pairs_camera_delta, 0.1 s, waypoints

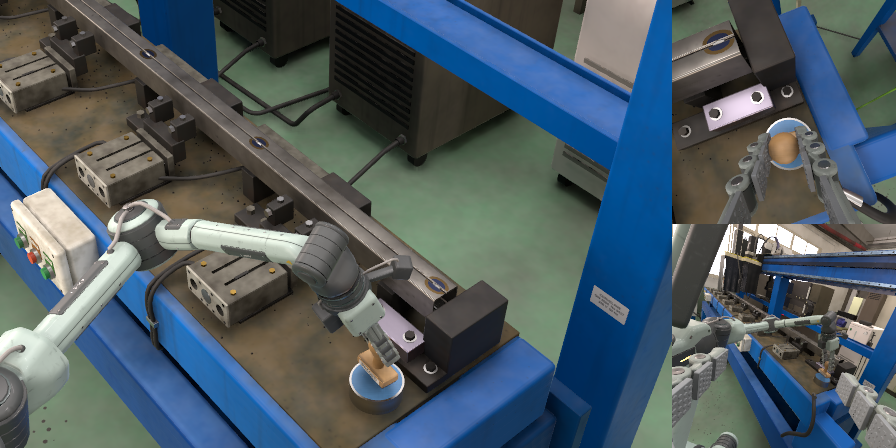R -163 352 826, -8 -62 78, 100 -6 5, 116. L 62 169 1353, 33 54 77, 51 59 -63, 28. Camera 1141, 2 -74 -67

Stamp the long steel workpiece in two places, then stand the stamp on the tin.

R: position x=+0 y=+0 z=+0 | L: position x=-1 y=+11 z=+11 rotation rx=-0.2 ry=-0.4 rz=-0.7 grip=-28
